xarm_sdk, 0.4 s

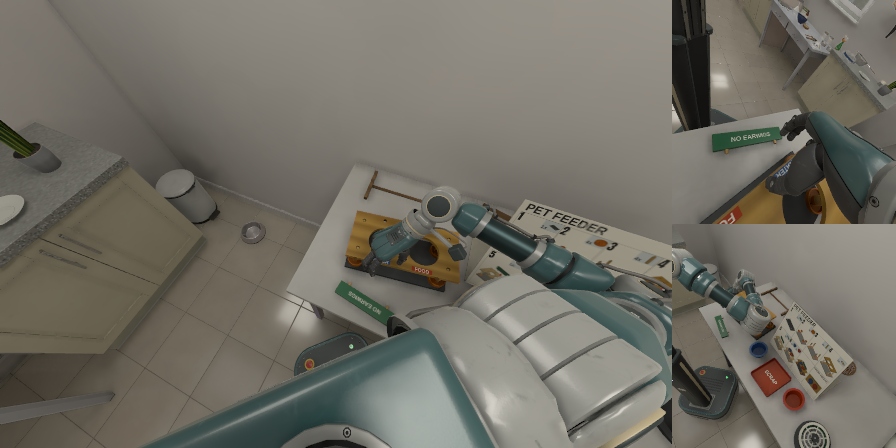R 262 -224 148, -12 0 -99, 6 100 0, 67, tips 15 6 124, 24 87 125, 7 87 125, -10 41 64, -22 40 58. Base. Camera 114 -29 726, 47 -17 -86, -35 -94 0
arm.set_servo_cartesian([262.4, -224.1, 147.6, -179.8, -6.6, 176.6])
arm.set_gripper_position(589)
arm.move_thumb(15.2, 5.7, 124.5)
arm.move_index(24.2, 87.2, 125.3)
arm.move_middle(6.7, 87.3, 124.9)
arm.move_ring(-10.0, 41.0, 64.2)
arm.move_little(-21.7, 39.6, 58.2)
base.move(0.0, 0.0, 0.0)

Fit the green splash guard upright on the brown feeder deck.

arm.set_servo_cartesian([230.1, -175.7, 121.3, -180.1, -4.0, 194.6])
arm.move_thumb(15.3, 5.8, 124.5)
arm.move_index(24.2, 87.4, 125.3)
arm.move_middle(6.6, 87.5, 124.9)
arm.move_ring(-9.9, 39.9, 65.8)
arm.move_little(-20.9, 39.6, 58.7)
base.move(-0.1, -0.1, 0.0)
